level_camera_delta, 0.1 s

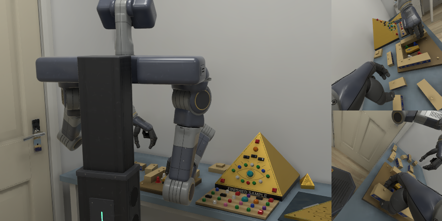R 36 566 1529, 0 100 0, -85 0 53, 29, tips 15 25 124, 24 69 125, 7 69 125, -10 43 56, -22 42 51. L -107 491 1791, 0 100 0, -99 0 14, 42, tips 15 -18 125, 24 -75 126, 7 -76 126, -10 -40 66, -21 -39 59. Base. Camera 1423, 0 18 98, 100 2 0

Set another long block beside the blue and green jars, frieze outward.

R500501503502499498485t502527491i498486496m499486495r500500500l500500500 L500500500500500500501t500500500i500500500m500500500r500500500l500500499
